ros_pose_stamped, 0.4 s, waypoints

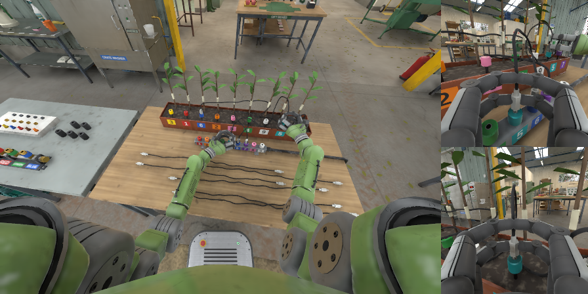R 708 -355 966, 97 25 7, 25 -97 -2, 0, tips 19 -6 132, 18 5 132, -18 11 129, -18 -13 130. L 622 -61 899, 71 -70 2, -70 -71 2, 0, tips 18 8 130, 18 -2 130, -18 -9 128, -18 14 128. Base. Head 0 55. Camera 103 0 1521, 57 0 -82, 0 -100 0
right_pose: {position: {x: 0.7078, y: -0.3555, z: 0.9661}, orientation: {x: -0.678, y: -0.078, z: -0.724, w: 0.099}}
right_gripper: {position: 0.0000}
right_thumb: {thumb_x: 0.0193, thumb_y: -0.0060, thumb_z: 0.1315}
right_index: {index_x: 0.0184, index_y: 0.0045, index_z: 0.1321}
right_middle: {middle_x: -0.0184, middle_y: 0.0108, middle_z: 0.1294}
right_ring: {ring_x: -0.0184, ring_y: -0.0125, ring_z: 0.1303}
left_pose: {position: {x: 0.6215, y: -0.0613, z: 0.8989}, orientation: {x: 0.652, y: -0.259, z: 0.657, w: 0.277}}
left_gripper: {position: 0.0000}
left_thumb: {thumb_x: 0.0180, thumb_y: 0.0079, thumb_z: 0.1300}
left_index: {index_x: 0.0184, index_y: -0.0023, index_z: 0.1303}
left_middle: {middle_x: -0.0184, middle_y: -0.0085, middle_z: 0.1285}
left_ring: {ring_x: -0.0184, ring_y: 0.0139, ring_z: 0.1285}
base: {forward: 0.0000, left: 0.0000, turn_left: 0.000}
head: {pan: 0.001, tilt: 0.958}

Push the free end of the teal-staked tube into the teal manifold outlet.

right_pose: {position: {x: 0.7066, y: -0.3547, z: 0.9505}, orientation: {x: -0.681, y: -0.077, z: -0.721, w: 0.100}}
right_thumb: {thumb_x: 0.0192, thumb_y: 0.0198, thumb_z: 0.1065}
right_index: {index_x: 0.0184, index_y: -0.0324, index_z: 0.0901}
right_middle: {middle_x: -0.0184, middle_y: -0.0251, middle_z: 0.0964}
right_ring: {ring_x: -0.0184, ring_y: 0.0252, ring_z: 0.0957}
left_pose: {position: {x: 0.6203, y: -0.0599, z: 0.8851}, orientation: {x: 0.654, y: -0.259, z: 0.655, w: 0.276}}
left_thumb: {thumb_x: 0.0185, thumb_y: -0.0173, thumb_z: 0.1076}
left_index: {index_x: 0.0184, index_y: 0.0327, index_z: 0.0920}
left_middle: {middle_x: -0.0184, middle_y: 0.0253, middle_z: 0.0970}
left_ring: {ring_x: -0.0184, ring_y: -0.0214, ring_z: 0.0982}
base: {forward: 0.0000, left: 0.0001, turn_left: 0.000}
